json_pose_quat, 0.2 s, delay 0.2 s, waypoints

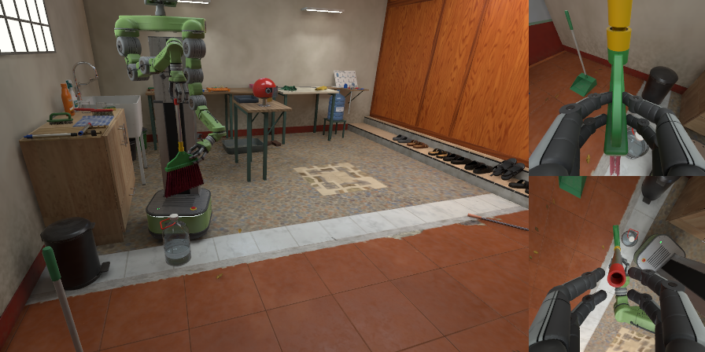R 491 170 1097, 1 0 -100, -75 -66 -1, 32, tips 18 -24 147, 18 24 147, -18 23 147, -18 -24 146. L 457 201 756, 61 -62 -50, -71 -70 0, 5, tips 18 11 146, 18 -11 145, -18 -20 145, -18 19 146. Base. Camera 2111 526 1347, -92 6 -39, 5 100 2
{"right": {"position": [0.491, 0.170, 1.097], "rotation": [0.003, -0.910, 0.414, -0.003], "gripper": 0.032, "thumb": [0.018, -0.024, 0.147], "index": [0.018, 0.024, 0.147], "middle": [-0.018, 0.023, 0.147], "ring": [-0.018, -0.024, 0.146]}, "left": {"position": [0.457, 0.201, 0.756], "rotation": [0.193, 0.800, -0.334, 0.460], "gripper": 0.005, "thumb": [0.018, 0.011, 0.146], "index": [0.018, -0.011, 0.145], "middle": [-0.018, -0.020, 0.145], "ring": [-0.018, 0.019, 0.146]}, "base": [0.000, 0.000, 0.000]}

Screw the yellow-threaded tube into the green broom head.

{"right": {"position": [0.486, 0.156, 1.097], "rotation": [0.001, -1.000, -0.023, -0.003], "middle": [-0.018, 0.022, 0.147], "ring": [-0.018, -0.023, 0.146]}, "left": {"position": [0.458, 0.200, 0.757], "rotation": [0.194, 0.797, -0.338, 0.461], "gripper": 0.000, "thumb": [0.018, -0.014, 0.133], "index": [0.018, 0.024, 0.122], "middle": [-0.019, 0.015, 0.127], "ring": [-0.018, -0.014, 0.130]}}
